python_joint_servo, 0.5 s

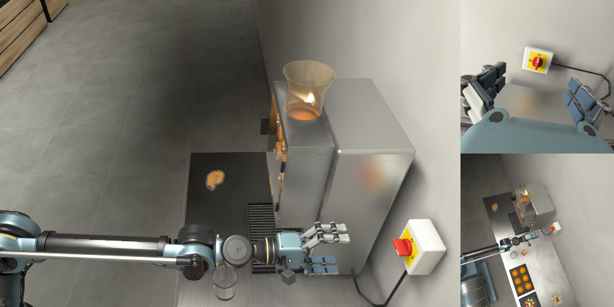R joints 92 22 93 119 1 -28, 236 -980 1256, -1 -100 1, 0 -1 -100, 120. Camera -251 -696 2003, 75 -2 -66, -2 -100 0
arm.servo_j([1.602, 0.385, 1.628, 2.071, 0.021, -0.485])
arm.gripper.move(0.120)

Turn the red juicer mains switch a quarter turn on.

finish()
